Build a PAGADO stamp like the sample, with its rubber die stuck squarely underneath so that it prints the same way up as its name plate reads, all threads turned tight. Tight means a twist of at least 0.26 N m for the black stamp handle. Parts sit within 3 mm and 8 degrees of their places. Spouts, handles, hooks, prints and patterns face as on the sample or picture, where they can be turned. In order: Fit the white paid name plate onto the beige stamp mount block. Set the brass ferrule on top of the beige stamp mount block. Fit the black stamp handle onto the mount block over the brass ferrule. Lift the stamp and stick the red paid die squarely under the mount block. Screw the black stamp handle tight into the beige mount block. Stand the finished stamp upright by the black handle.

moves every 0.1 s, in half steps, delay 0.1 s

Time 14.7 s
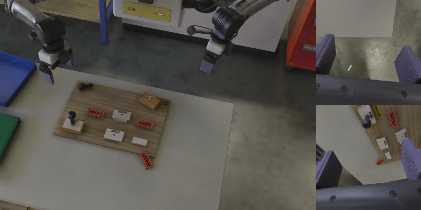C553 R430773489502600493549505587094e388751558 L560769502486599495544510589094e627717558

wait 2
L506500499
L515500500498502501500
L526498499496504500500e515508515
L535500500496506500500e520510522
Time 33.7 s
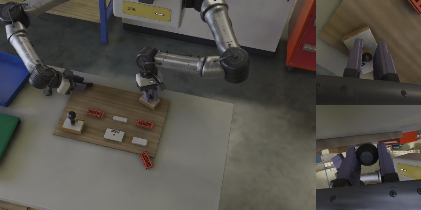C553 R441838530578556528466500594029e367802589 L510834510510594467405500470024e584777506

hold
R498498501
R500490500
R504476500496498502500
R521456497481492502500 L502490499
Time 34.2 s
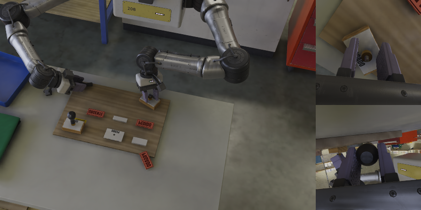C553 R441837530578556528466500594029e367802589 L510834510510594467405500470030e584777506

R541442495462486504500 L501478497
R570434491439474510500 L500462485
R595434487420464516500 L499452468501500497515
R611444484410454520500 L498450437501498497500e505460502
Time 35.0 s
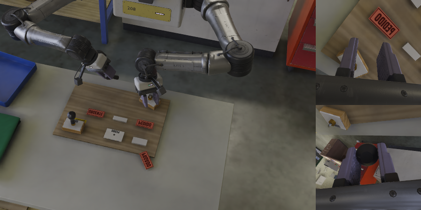C553 R473817526557582498425553540029e377794568 L510821492513594468405502467037e585768507

R622490485431436548500 L495508375500496496500
R621506486440436553500 L495516375500496496500
R612518486447440554500 L495524380500494496500
R586522491460454544500 L496538386501494497500e439524492
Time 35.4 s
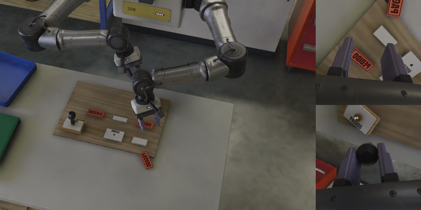C553 R498815523533591475406528479029e402783544 L509822467518594470407506464045e578769505

R554516494476470530500 L494544398499496498500e436524493
R523510498489486516500 L495540424499498498500
R506504499 L494528452499498498500
L498514477
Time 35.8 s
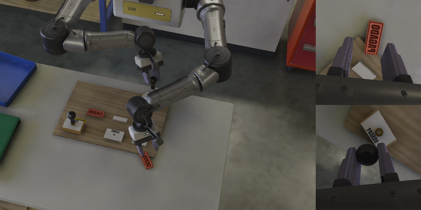C553 R512818521519591462412499453029e421777535 L508829446521594471408508461045e566774504

R500500500 L499508494497500499500
hold
hold
R497502493
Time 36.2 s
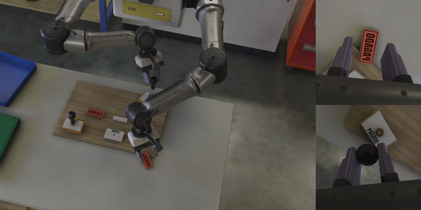C553 R512818521519591462412499453029e421777535 L508831443521593471409508460045e564776504

R495502483
R493504475500498500500
R492504471
R490506472
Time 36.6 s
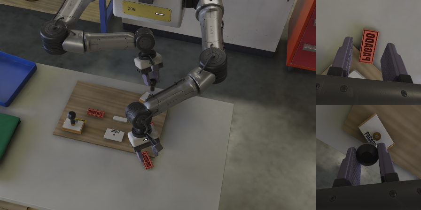C553 R511819518519591463412499453029e420777535 L508831443521593471409508460045e564776504

R491508475
R496510486
R499510494
R502510499
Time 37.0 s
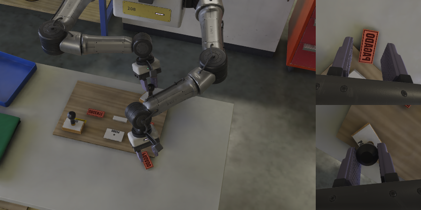C553 R509821514519591463412499452029e419778536 L508831443521593471409508460045e564776504

R500508500
R500504500
hold
hold
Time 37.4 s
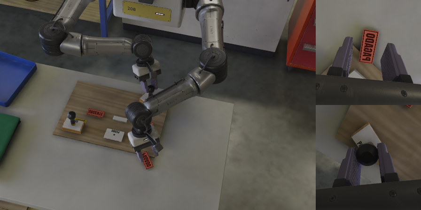C553 R509822513519591463412499452029e419779536 L508831443521593471409508460045e564776504

R500502500 L499512498
R500506500499502503500 L497526497
R500508500 L498538496501502502500
R502506499501500502521 L498540496
R502504499500500500500 L503534497
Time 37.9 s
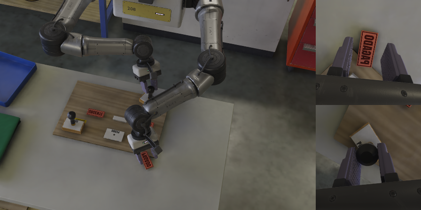C553 R509823513518591462412498453029e419779535 L508836442521593471408508461045e563778504

L501522497500500500460
R501504502 L502512499500500500460
L500504500500500500460
hold
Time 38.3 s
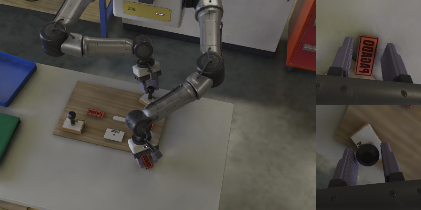C553 R509824513518591462412498453042e420780535 L508841442520593471408508461045e562781504

L500498500500500500460
L500498500500500500467
hold
hold
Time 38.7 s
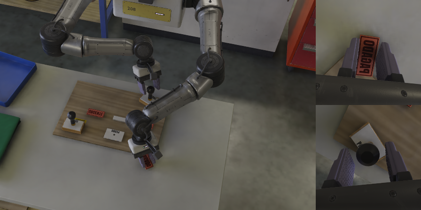C553 R509824513518591462412498453050e420780535 L508841442520593471408508461028e562781504

R500500500503500501500
R501502497511500504500
R501504497522500510500
R503506497537500519500
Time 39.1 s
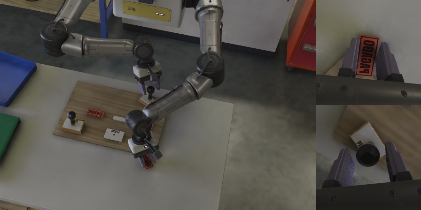C553 R510824513516593467412498453050e420779535 L508841442520593471408508461028e562781504

R502506495548500525500
R503502497544500520500 L500492500
R501500497531500515460 L500482500
R500502500517500508460 L498464501
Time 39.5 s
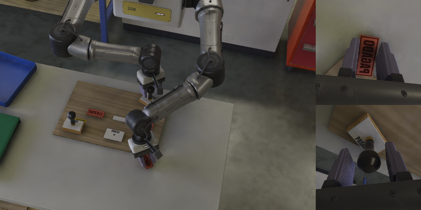C553 R510825512502600495412500453050e428778533 L508840442520593471408508461028e562781504

R500502500506500504460 L500452500
L500452500
L502464499
R500500500500500500460 L500482500
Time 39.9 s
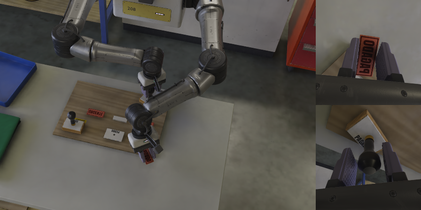C553 R510825512499600500412500453038e431778532 L508831442520593471408508461028e563777504

R498500501500500500467
hold
hold
R500504500500506500500
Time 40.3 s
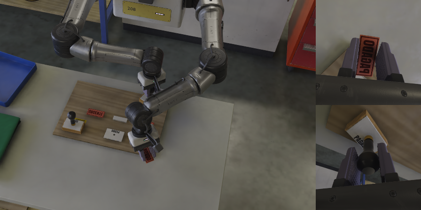C553 R510825512500600500412500453029e431778532 L508829442520593471408508461028e564776504

R500508500500518500500
R500508500498554501500
R500510500498590501500
R500510500498612501500
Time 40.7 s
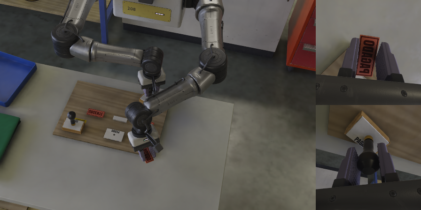C553 R510825512500600500403500476029e431778532 L508829442520593471408508461028e563776504

R500510500500620500500
R500510500498622501500
R500510500498624501500
R502510499500624500500
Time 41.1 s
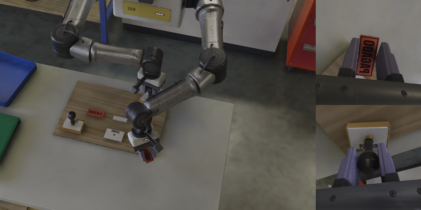C553 R510825512500600500417500556029e431779532 L508830442520593471408508461028e563776504

R502510499500622500500
R502510499500622500500
R502510499498624501500
R502510499500624500500
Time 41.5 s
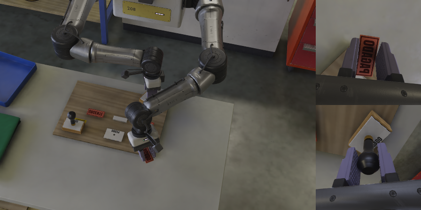C553 R510825512500600500489500599029e431780532 L508830442520593471408508461028e563776504

R502510499500622500500
R502510499498622501500
R502510499498624501500
R502510499500624500500
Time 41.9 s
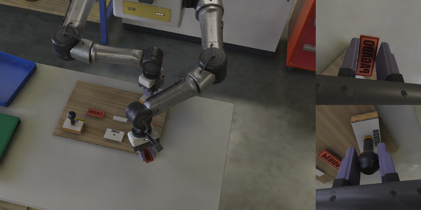C553 R510825513499600500568500573029e431782532 L508829442520593471408508461028e563776504

R502510499500622500500
R502510499498622501500e499522503
R500510500498624501500
R500510500500624500500
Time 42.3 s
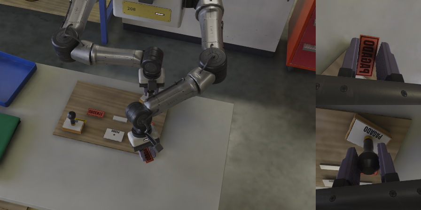C553 R510825513500600500600500496029e431784533 L508830442520593471408508461028e563776504

R500510500500620500500
R500510500500604500500
R500510500500584500500
R500510500500550500500
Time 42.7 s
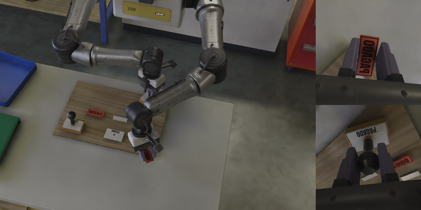C553 R510825512500600500568500427029e431787533 L508829442520593471408508461028e564776504

hold
hold
hold
R500498500 L505488507499488512500e522488499
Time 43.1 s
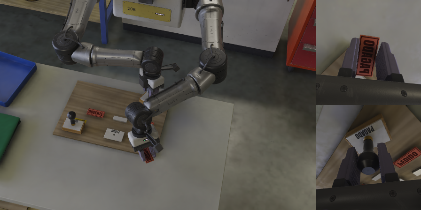C553 R510825512500600500557500418029e431787533 L508829442520593471408508461028e564776504

R499482498500502500500 L508472514501474526500
R498458490503504492500 L518446525506452548500
R494440476504508481500 L522426534512434567500
R485436456509518461500 L527410541521420576500
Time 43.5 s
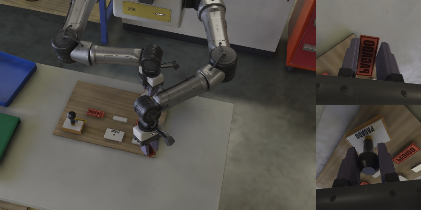C553 R510820511504600501555499416029e431786533 L510822446504597475421488440028e572774504

R478440440515524445500 L527406545532414578500e611500523
R471442430524528435500 L526404548547414576500e599502526
R470442423527528433500 L526402548557418573500e590504530
R472442423529526432500 L529402546567422567500e579508531
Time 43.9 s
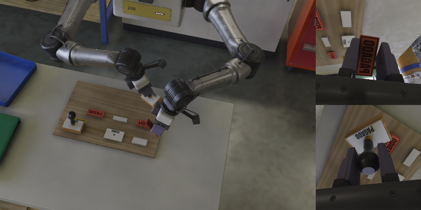C553 R505807499542590510538492408029e421789536 L515802455462592489480481404028e594773509

R472438423532524433500 L530398548576426563500e571508532
R468436422536522434500 L529398546587434558500e562508532
R467434421538518433500 L527400545595442556500e555510530
R468436422541516434500 L509414535601450551500e536514521
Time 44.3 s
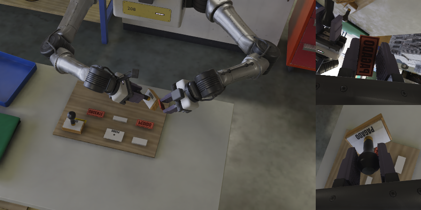C553 R498794483581556518520502402029e419797538 L522781465428569506527537411028e609774516

R466434423543512435500 L489434525605458545500
R465434426542508438500 L462464508606470541500
R465438426539504441500 L446486496601480536500
R472450442532502453500 L446498491580490528500e457560482
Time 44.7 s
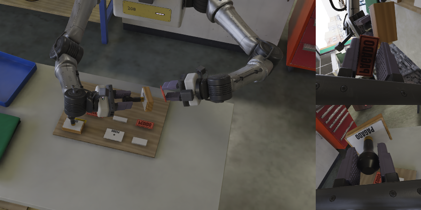C553 R491781467597508521518523404029e428797536 L518770469408532521525592469028e613779518

R482464460523500468500 L464500492556494517500e460556485
R493480479512498484500 L481502497530498509500e478538494
R499492494506498493500 Le490516498
hold
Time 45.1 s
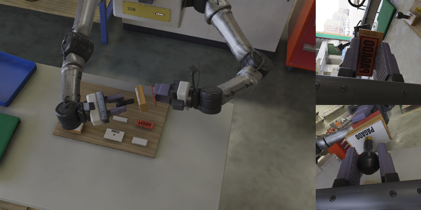C553 R487775459597485521524532409029e440787532 L511770468404514526515599503028e606789515

hold
hold
hold
hold
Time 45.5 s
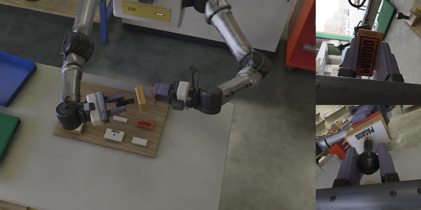C553 R487775460597485521524533409029e440787532 L511770468404514526515599503028e605789515

L493504499497500499500
L486506498
L479508496496502500500
L476508495495502498500
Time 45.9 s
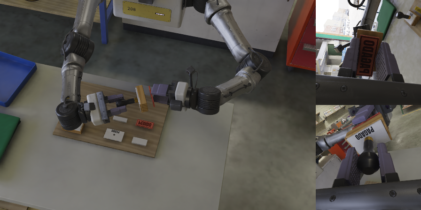C553 R487775460597485521525533409029e440786531 L510771467405514526515599502028e604789514

L474508496
L478504494
L483502497
L488502497
